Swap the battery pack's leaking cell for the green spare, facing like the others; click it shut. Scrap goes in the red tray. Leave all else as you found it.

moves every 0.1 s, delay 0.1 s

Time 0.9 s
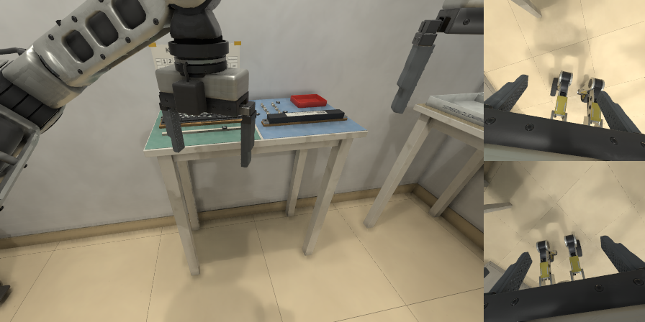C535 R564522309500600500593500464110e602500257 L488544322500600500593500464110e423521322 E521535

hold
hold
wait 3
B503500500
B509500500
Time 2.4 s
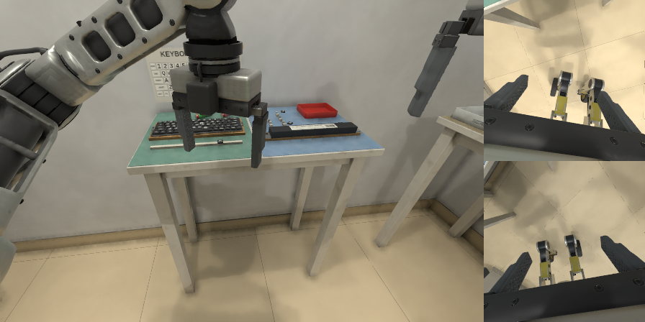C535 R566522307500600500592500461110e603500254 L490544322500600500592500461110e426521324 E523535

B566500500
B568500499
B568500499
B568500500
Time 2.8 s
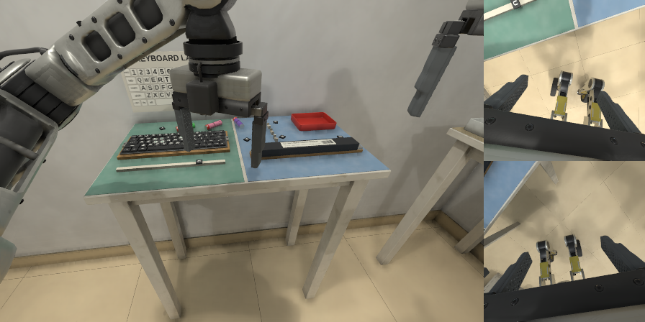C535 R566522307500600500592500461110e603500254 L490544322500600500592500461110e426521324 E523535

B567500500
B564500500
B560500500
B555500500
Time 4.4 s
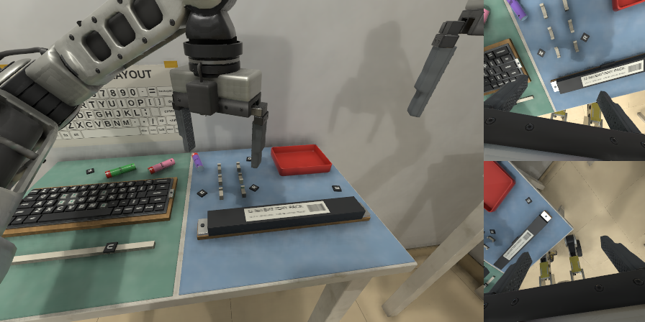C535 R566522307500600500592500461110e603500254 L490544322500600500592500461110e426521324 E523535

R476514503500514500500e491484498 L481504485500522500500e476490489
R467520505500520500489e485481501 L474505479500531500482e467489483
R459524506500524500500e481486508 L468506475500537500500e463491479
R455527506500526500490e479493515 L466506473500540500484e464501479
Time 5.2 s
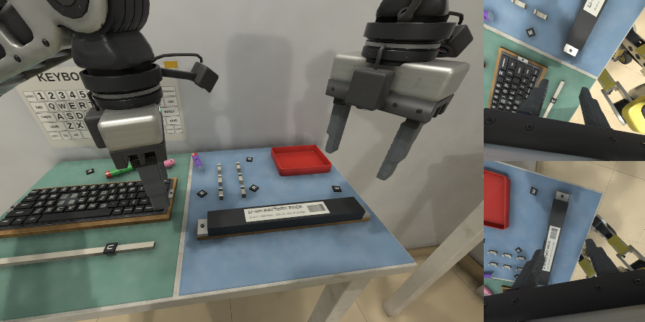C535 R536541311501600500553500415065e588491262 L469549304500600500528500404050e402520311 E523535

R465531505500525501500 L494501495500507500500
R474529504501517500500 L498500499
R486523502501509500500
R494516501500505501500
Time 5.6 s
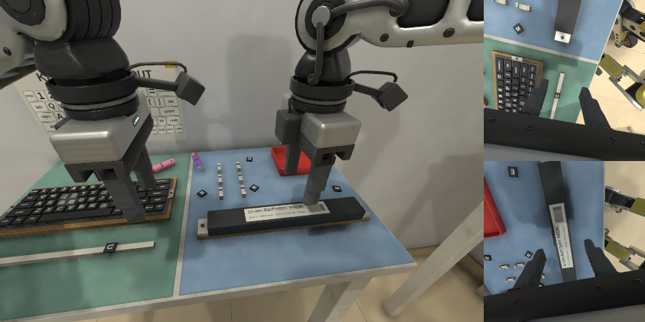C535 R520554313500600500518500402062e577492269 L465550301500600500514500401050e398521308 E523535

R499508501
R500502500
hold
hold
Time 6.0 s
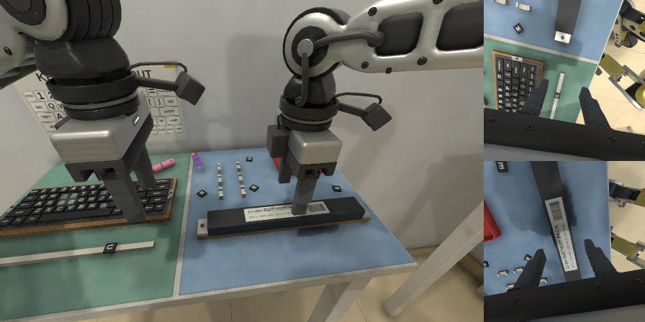C535 R519559313500600500514500401062e576494270 L465550301500600500514500401050e398521308 E523535

R500503501500500500497
R500508501500500500491
R500515501
R500520501
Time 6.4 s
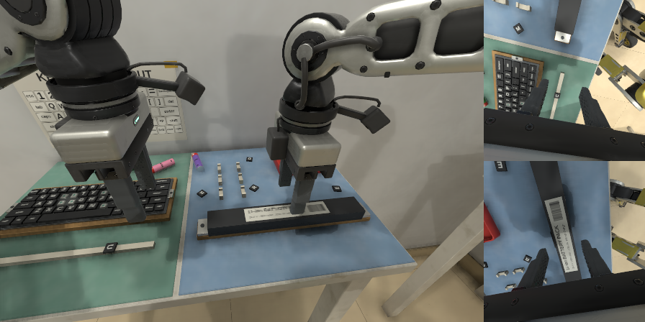C535 R519560314500600500514500401053e576495271 L465550301500600500514500401050e398521308 E523535

R500521501
R499518500
R500513500
R500509500
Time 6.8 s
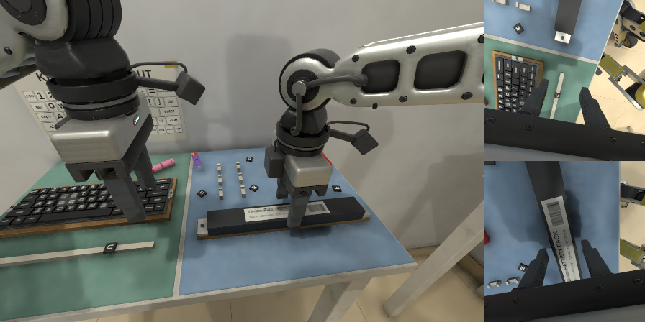C535 R519569314500600500514500401053e576498273 L465550301500600500514500401050e398521308 E523535

R500505500
hold
hold
R500500500500500500460
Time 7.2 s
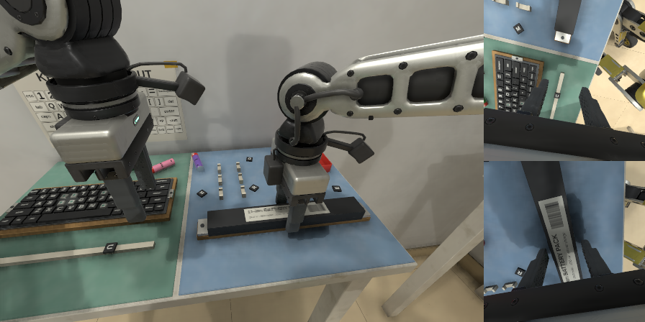C535 R519571314500600500514500401053e576500273 L465550301500600500514500401050e398521308 E523535

R500500500500500500460
R500500500500500500460
R500500501500500500490
R500500500501500500490
R500500500501500500490
hold
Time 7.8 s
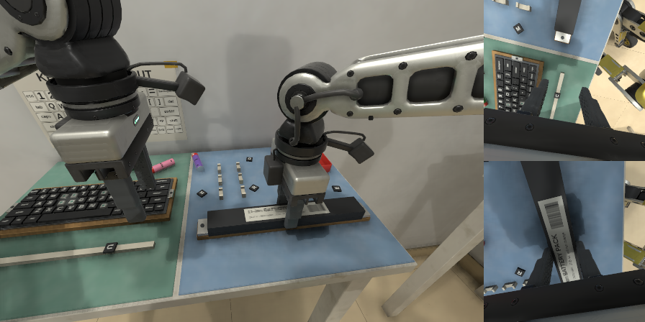C535 R519571314500600500514500401036e576500273 L465550301500600500514500401050e398521308 E523535

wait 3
R500496501500500500500
R500492501
R500485501
R500483500
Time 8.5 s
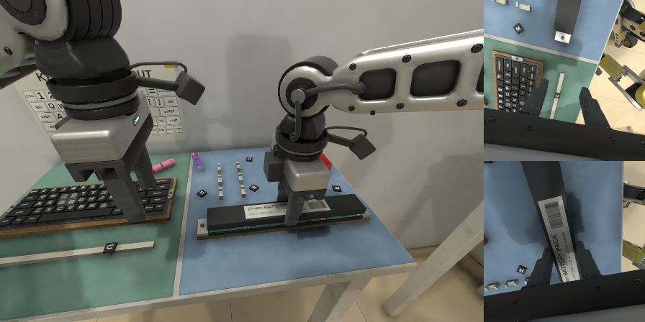C535 R519569314500600500514500401036e576499273 L465550301500600500514500401050e398521308 E523535

R500475500e498487493
R500469500
R500474499
R501484499
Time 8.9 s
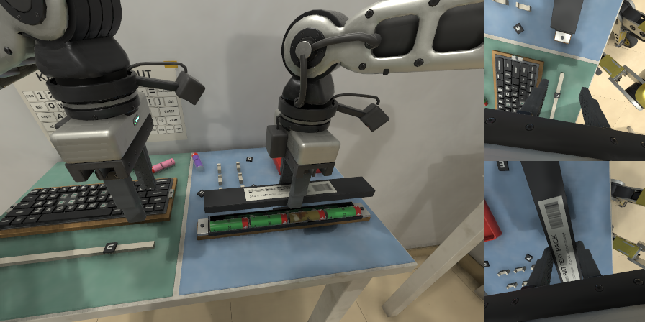C535 R519558314500600500514500401036e576494270 L465550301500600500514500401050e398521308 E523535

R500492500
hold
hold
hold
R507500501 L507501501
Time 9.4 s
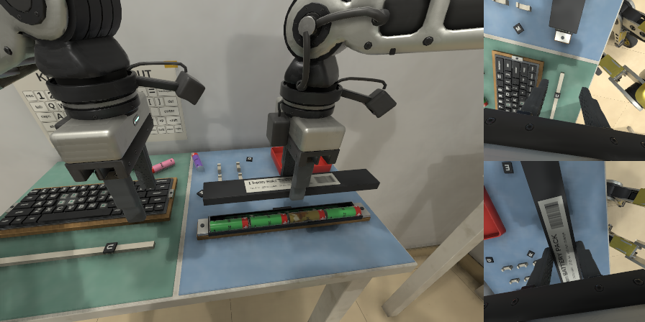C535 R519554314500600500514500401036e575493270 L465549301500600500514500401050e398521308 E523535

R515500502 L516502503500500500496
R528500504 L531503506
R539500505 L544504508500500500497
R549501506 L553505510
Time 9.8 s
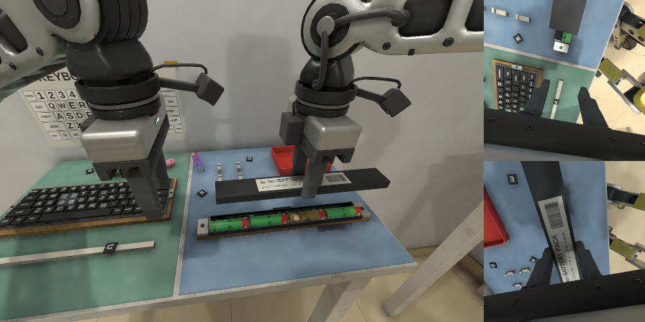C535 R525554315500600500514500401036e580493268 L472550303500600500514500401046e406519313 E523535

R553500506 L556505511500501500497e554492524
R555500506 L557506511e555492518
R555500507 L558506510500500499496e555494513
R555500507 L558507511
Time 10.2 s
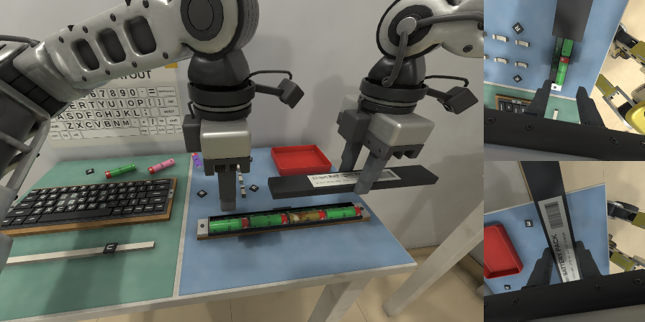C535 R548555318499600500514500401036e593497261 L496553308499600500513500401040e429516324 E523535

R554500507e518506486 L557509511
R554500507e515506487 L551513510
R554499507e513507490 L541517508501500500500
R550499506 L525517505
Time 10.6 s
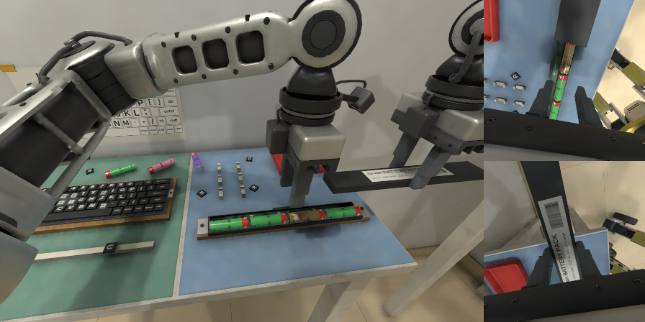C535 R572555321499600500514500401036e602500255 L521557312499600499513499401036e452516327 E523535

R544500505 L511515503501500499497
R531500504 L503509502
R518500503
R508500501
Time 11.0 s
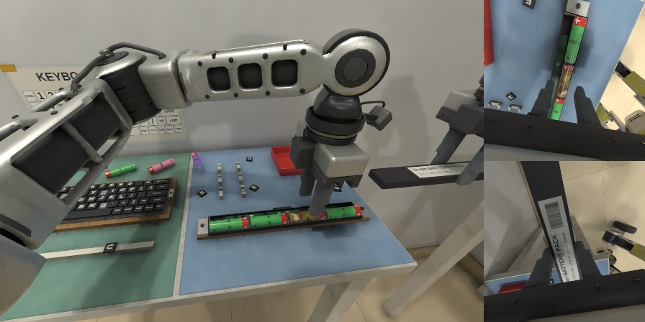C535 R591555323499600500514500401036e606503253 L528563313500600500513500401033e458519327 E523535

hold
hold
hold
R500499500
L500501500
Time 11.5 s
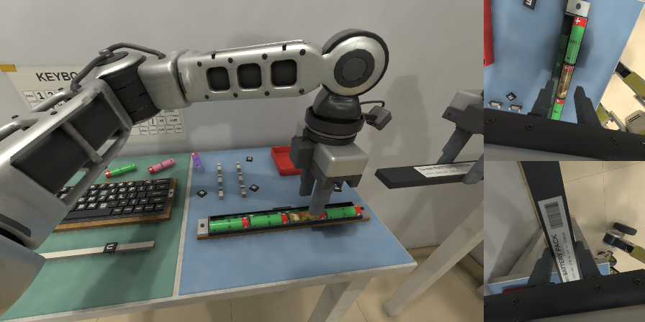C535 R593555323500600500514500401036e606504253 L528563313500600500513500401033e458519327 E523535

R500500500 L500504500
L499509499500500500495
L499514499
L500517500
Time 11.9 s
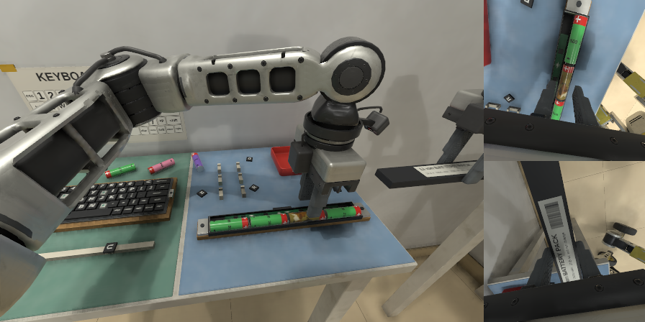C535 R593555323500600500514500401036e606504253 L527566313500600500513500401028e458520327 E523535

L500515500
L500511500
L500506500
hold
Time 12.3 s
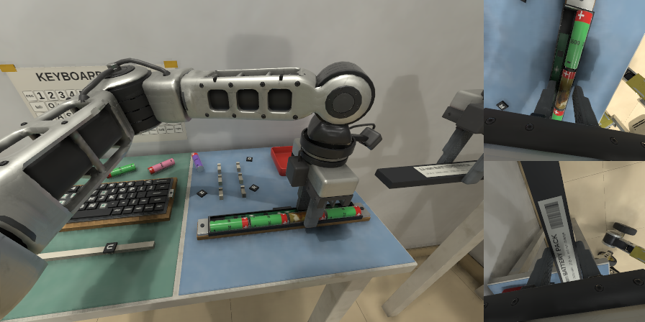C535 R593555323500600500514500401036e606504253 L527572313500600500513500401028e457523328 E523535

hold
L500500499500500500472
hold
hold
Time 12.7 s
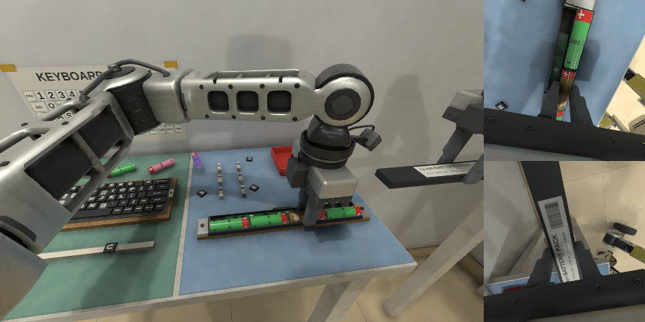C535 R593555323500600500514500401036e606504253 L527572313500600500513500401017e457523328 E523535

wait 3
L500494500
L500486501
L502478507
L503473516
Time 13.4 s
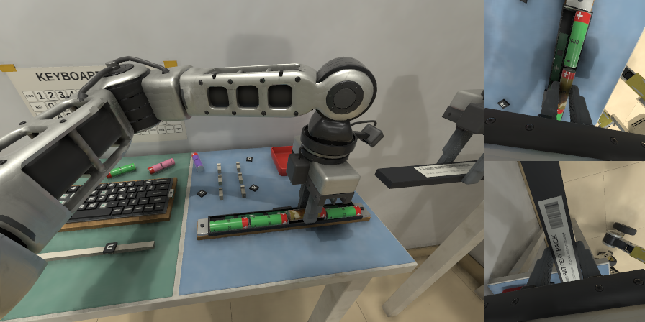C535 R593555323500600500514500401036e606504253 L527569313500600500513500401017e457522328 E523535

L505476530e504486497
L508483543
L510491551
L510497553
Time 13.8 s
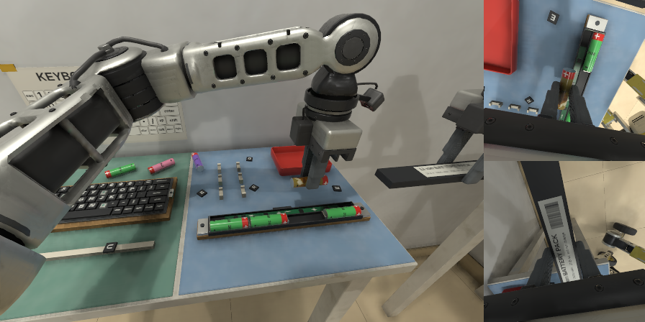C535 R593554323500600500514500401036e606504253 L530559326500600500513500401017e459517326 E523535

L509501554
L510504553
L509509546
L507513538
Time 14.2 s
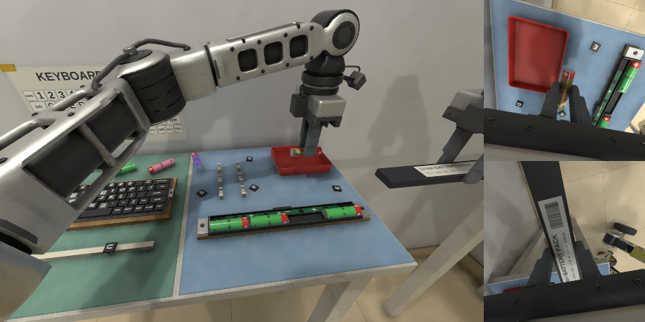C535 R593554323500600500514500401036e606504253 L534558349500600499513499401017e468518325 E523535

L504514524
L502514510
L501509503
hold
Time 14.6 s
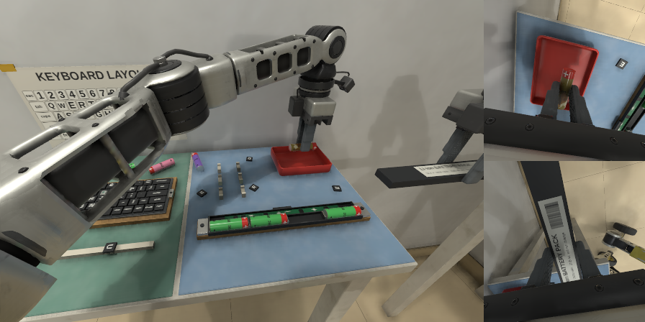C535 R593554323500600500514500401036e606504253 L536564360500600500513500401017e475521323 E523535

hold
hold
L500504500
L500508500e499500501
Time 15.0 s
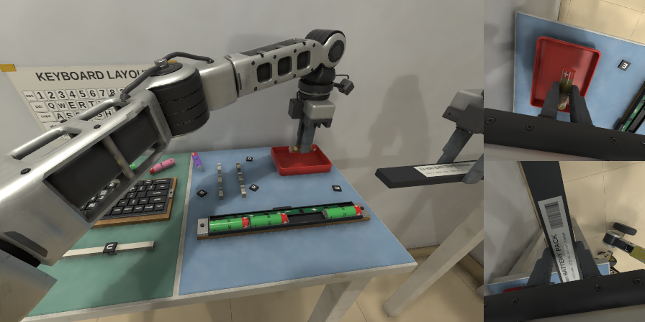C535 R593554323500600500514500401036e606504253 L536565360500600500513500401017e475521323 E523535

L500514500
L500517500
L499516500
L499510500
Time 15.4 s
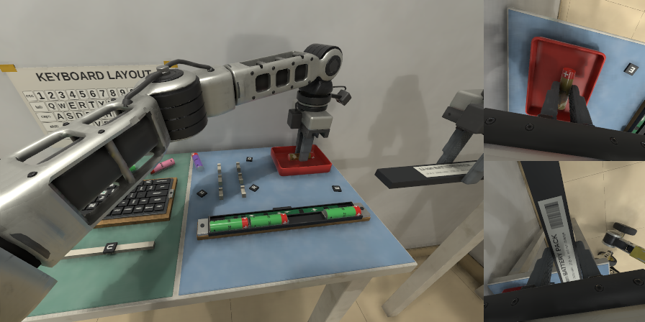C535 R593555323500600500514500401036e606504253 L536572360500600500513500401017e474524324 E523535

L500505500
L500502500500500500515
L500500500500500500513
hold
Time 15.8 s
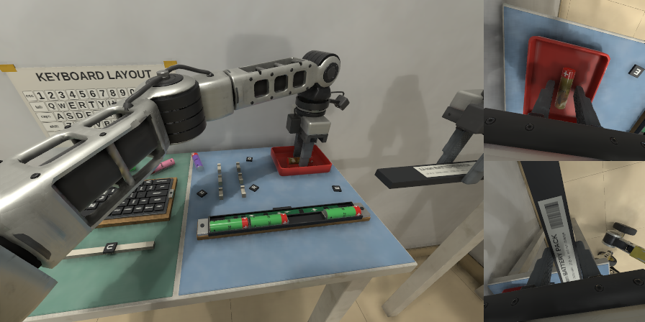C535 R593555323500600500514500401036e606504253 L536574360500600500513500401032e474525324 E523535

hold
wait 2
L500492500
L498483500
L490472499500498500500
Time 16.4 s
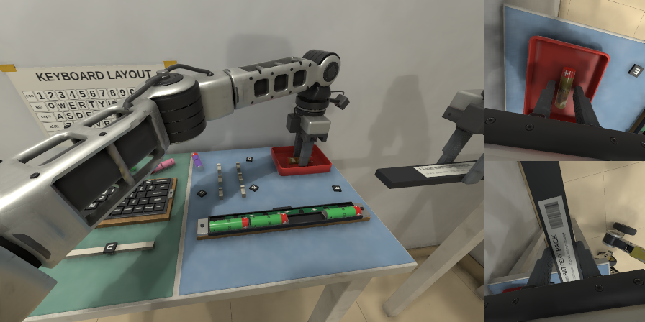C535 R593555323500600500514500401036e606504252 L536572360500600500513500401030e474524324 E523535

L477467498500496500503
L461473497500494500500
L448484496499492500504e444492509
L441493495499493500500
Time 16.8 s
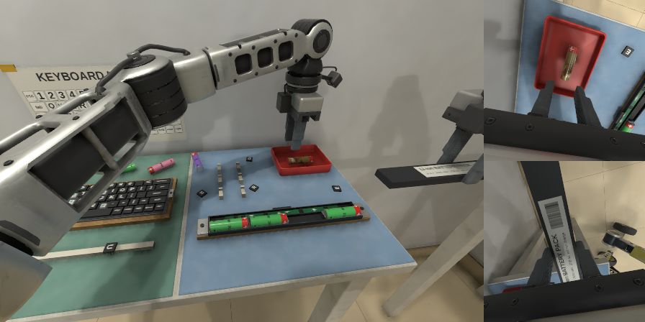C535 R593555323499600500514500401036e606504253 L526560359500600501519501402033e463519326 E523535

L439498494500494500500
L439501494499494500500
L439501495499494501503
L439500495499494501500e447502486
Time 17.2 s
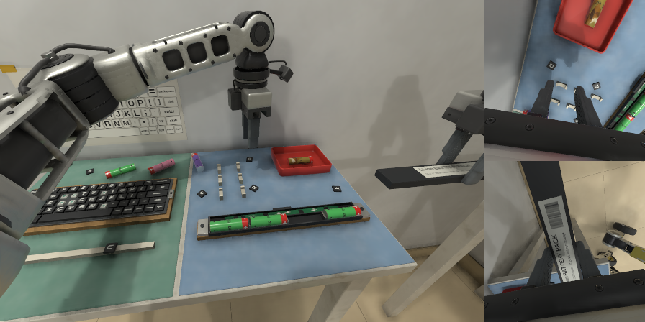C535 R593555323500600500514500401036e606504253 L500558357501600501529501404034e436520327 E523535

L439500495499493500500
L438501494499493500500
L439501495499494501503
L440500495500494501500
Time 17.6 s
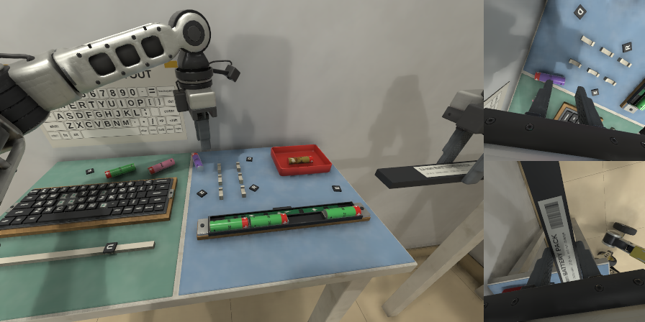C535 R593555323500600500514500401036e606504253 L473558354501600500538500408037e413522319 E523535

L439500495500494500500
L439501495499494500500
L440502495499494501500
L445505495500494501500
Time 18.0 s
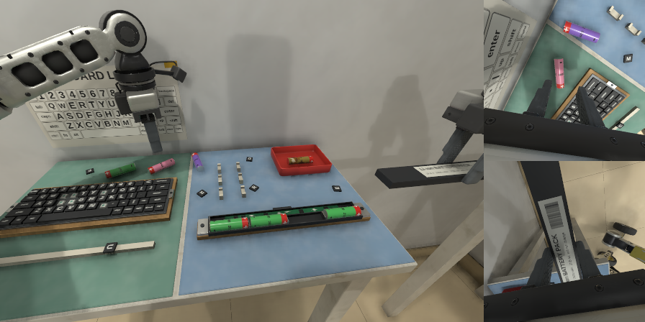C535 R593555323500600500514500401036e606504253 L446558352501600500547500412040e396526306 E523535

L453510496500494500503
L470513497500495500500
L486513499500496501500
L495509500
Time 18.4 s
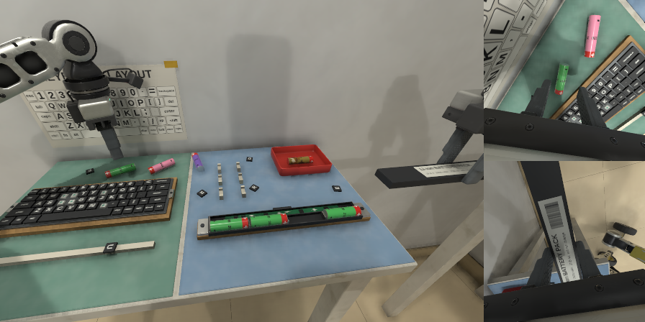C535 R593555323500600500514500401036e606504253 L426562350501600500554500416043e386529295 E523535

hold
hold
hold
L501505500500500500497
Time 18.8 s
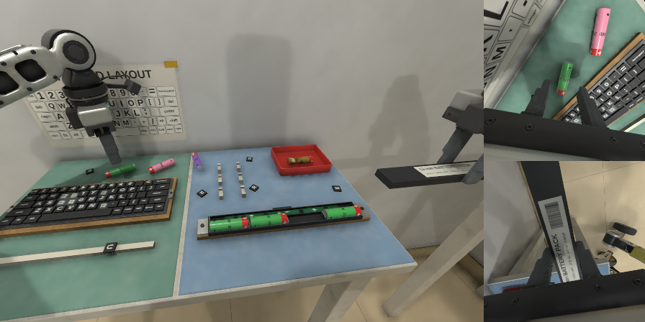C535 R593555323500600500514500401036e606504253 L425564350500600500556500417043e385530294 E523535

L500511500500500500493
L500516500
L500519501
L500518500
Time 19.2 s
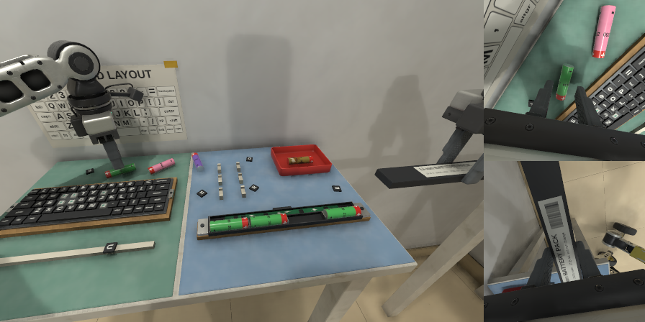C535 R593555323500600500514500401036e606504253 L425570350500600500556500417036e385530293 E523535

L500513500
L500506500
hold
hold
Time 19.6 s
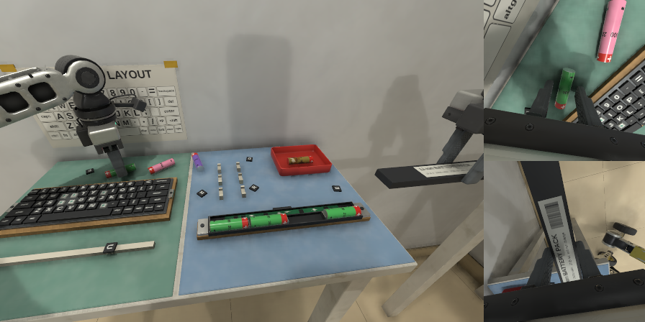C535 R593555323500600500514500401036e606504253 L425574350500600500556500417036e385531292 E523535

L500500500500500500464
hold
hold
hold
